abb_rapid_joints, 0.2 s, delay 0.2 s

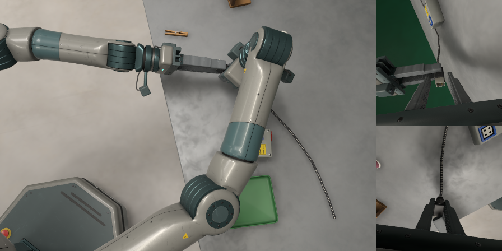R joints 81 27 -54 53 -101 101 116, 795 -262 102, 5 30 -95, -100 6 -3, 25. L joints 71 8 -78 77 -140 20 -72, 791 -234 109, 55 -80 -24, 5 31 -95, 45. Torso joints 577. Camera 423 -393 955, 21 15 -97, 57 -82 0
T_ROB_R: MoveAbsJ [81.2,27.4,-53.7,53.1,-100.9,100.6,115.8], vmax, fine, tool0;
T_ROB_R: g_MoveTo 25.0;
T_ROB_L: MoveAbsJ [71.4,8.1,-78.4,76.6,-140.3,20.3,-71.6], vmax, fine, tool0;
T_ROB_L: g_MoveTo 44.8;
Set_torso [577.0];

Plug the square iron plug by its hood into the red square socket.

T_ROB_R: MoveAbsJ [81.2,27.4,-53.7,53.2,-101.0,100.6,115.8], vmax, fine, tool0;
T_ROB_R: g_MoveTo 0.0;
T_ROB_L: MoveAbsJ [71.0,9.4,-77.8,78.7,-140.9,21.3,-71.2], vmax, fine, tool0;
T_ROB_L: g_MoveTo 47.9;
